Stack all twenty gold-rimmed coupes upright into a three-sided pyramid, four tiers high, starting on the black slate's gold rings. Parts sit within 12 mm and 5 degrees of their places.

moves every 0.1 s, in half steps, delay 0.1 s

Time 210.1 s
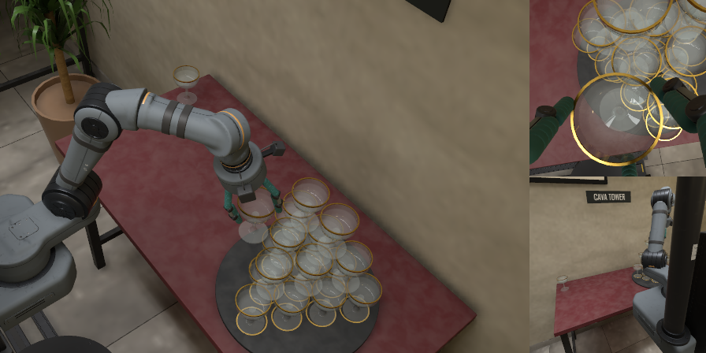C548 R517759458526594521592483463091e442695455

R580486439
R577498463500502498500
R560508492
R540512513
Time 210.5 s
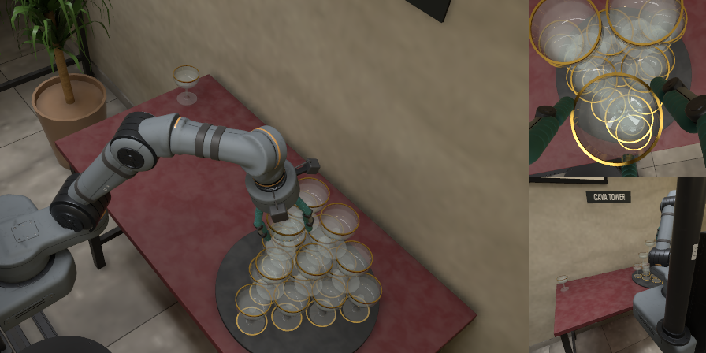C548 R533758448525594521591484462091e458702446

R519508515
hold
hold
hold
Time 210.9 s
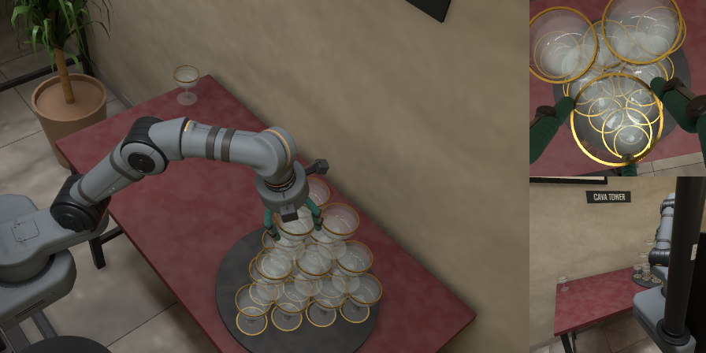C548 R535759450527594521591483462091e460703447

R506510506
R512522512500500498500
R510524512
R506518506
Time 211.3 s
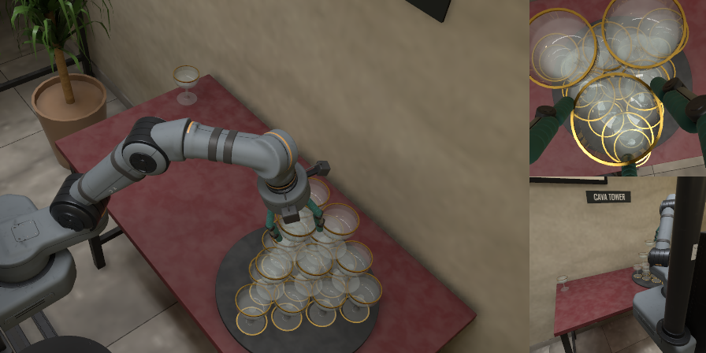C548 R537762451527594521591482462091e460704448

R502514502
R500510500
hold
hold
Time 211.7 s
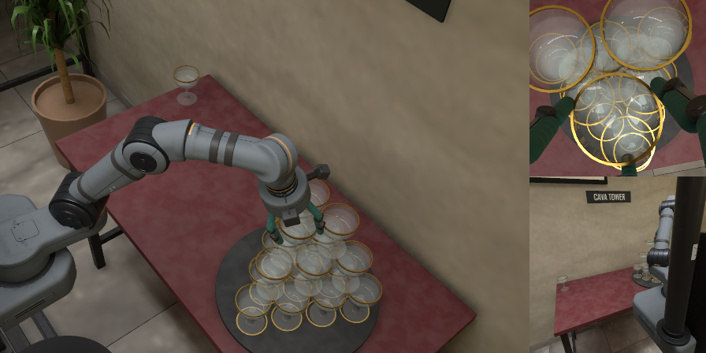C548 R537765452528594521591482462091e460704449

hold
R500502500500500500510
R500502500500500500507
hold
hold
